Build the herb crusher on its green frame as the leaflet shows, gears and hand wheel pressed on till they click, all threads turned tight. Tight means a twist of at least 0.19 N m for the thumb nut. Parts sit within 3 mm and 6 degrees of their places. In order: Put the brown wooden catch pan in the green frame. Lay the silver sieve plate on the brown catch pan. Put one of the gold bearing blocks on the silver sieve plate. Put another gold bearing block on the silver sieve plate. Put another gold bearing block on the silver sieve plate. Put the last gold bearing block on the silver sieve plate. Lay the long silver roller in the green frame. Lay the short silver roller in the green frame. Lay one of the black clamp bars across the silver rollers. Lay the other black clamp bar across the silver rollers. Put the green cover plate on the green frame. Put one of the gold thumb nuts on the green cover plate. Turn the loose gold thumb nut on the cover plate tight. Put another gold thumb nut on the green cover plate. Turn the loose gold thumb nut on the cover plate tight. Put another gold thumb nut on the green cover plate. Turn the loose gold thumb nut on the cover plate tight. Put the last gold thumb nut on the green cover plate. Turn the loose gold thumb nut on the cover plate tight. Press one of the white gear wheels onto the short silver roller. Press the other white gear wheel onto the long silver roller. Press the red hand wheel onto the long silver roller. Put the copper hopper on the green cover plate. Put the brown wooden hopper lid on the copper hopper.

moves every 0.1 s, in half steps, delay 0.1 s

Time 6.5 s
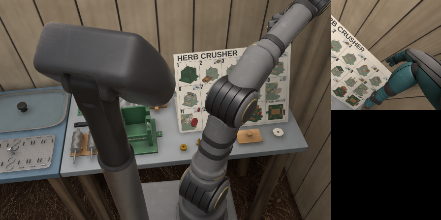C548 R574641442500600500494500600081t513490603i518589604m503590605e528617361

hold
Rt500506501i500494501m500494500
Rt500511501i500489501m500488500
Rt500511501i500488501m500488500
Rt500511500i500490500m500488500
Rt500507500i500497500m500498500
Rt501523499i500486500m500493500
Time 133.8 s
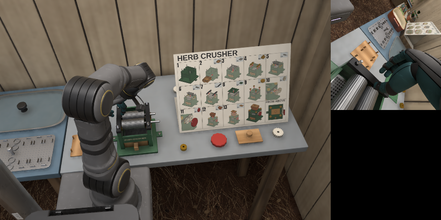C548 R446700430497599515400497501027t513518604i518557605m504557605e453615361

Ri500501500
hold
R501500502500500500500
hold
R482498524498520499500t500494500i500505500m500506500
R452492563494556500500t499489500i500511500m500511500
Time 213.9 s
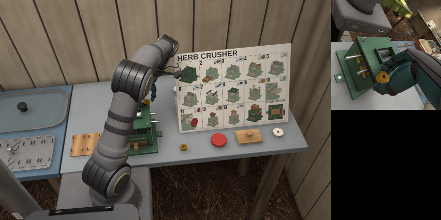C548 R473703443500600500416500446030t513518605i518560605m504560605e473628390

R500502500500508500500
R500500500500510500500t500505500i500495500m500495500
R500500500500512500500t500505500i500495500m500495500
R500500500500518500500i500495500m500495500
R500500500500536500500t500503499i500498499m500499499
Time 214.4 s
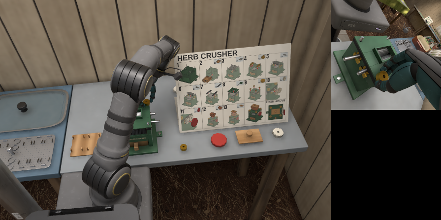C548 R473703443500600500412500452019t513524605i518555606m504555606e473627389

R501500502500562500500t501509497i499495498m500498498
R501500502500596500500t502514495i499493497m500496498
R501498502500626500500t502514495i499492497
R501498502500644500500t501512497i499492498
R501498502500650500500t500510498i499493499
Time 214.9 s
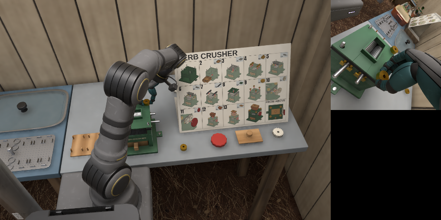C548 R473703443501600499401501517017t513525604i518555605m504555605e469621379

R501498502502652499500t500511497i499492498
R501498502502652499500t500513496
R503498503502652499500t500515495i500491497m500495498
R503498503500648500500
R505498503502634499500
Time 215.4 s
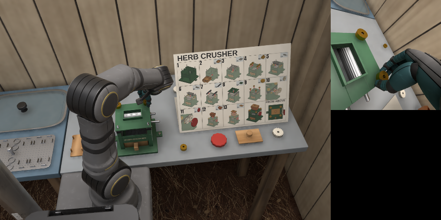C548 R472703443500600498477501597017t513525604i518554605m504555605e454614361

R505498503502616499500e431502458
R503496503504602499500
R503494503502598499500
R503494503502600499500
R505496503500602500500
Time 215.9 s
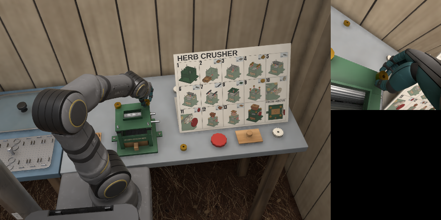C548 R472703443500600500542500591017t513525604i519554605m504555605e436616357

R505498503499616498500e316594562
R505500503498632499500
R505502503500646500500
R504502501500652500500
R504500501500652500500
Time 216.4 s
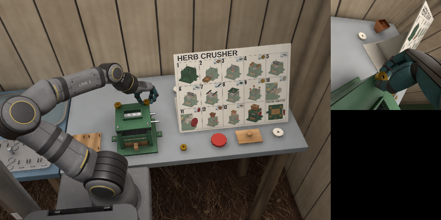C548 R473703443500600500598500522017t513524604i519553605m504554605e403640373

R504500499500652500500
R504500499500636500500i499494498m500497499
R501500498500614500500
R501498498498576501500
R499498498499542502500
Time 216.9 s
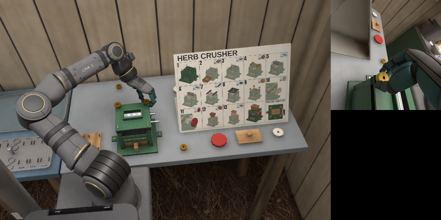C548 R473703443501600500578499438017t511523604i518552604m504554604e405655394

hold
R500498500
Rt503516495
hold
Rt502510498i499497500m500498500
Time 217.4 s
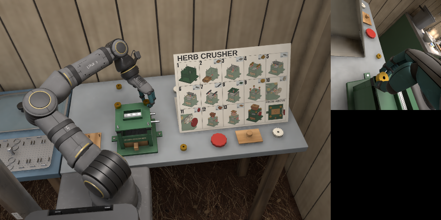C548 R473703443501600499573499432017t511523604i518552604m504554604e406655396

Rt500502500i500499500m500499500
R500496500501490502500t500499500i500501500m500501500
R500496500501464502500t500499500i500502500m500502500
R498496501501432502500t500499500i500503500m500503500
R498496501501398502500t500498500i500503500m500503500e463462413
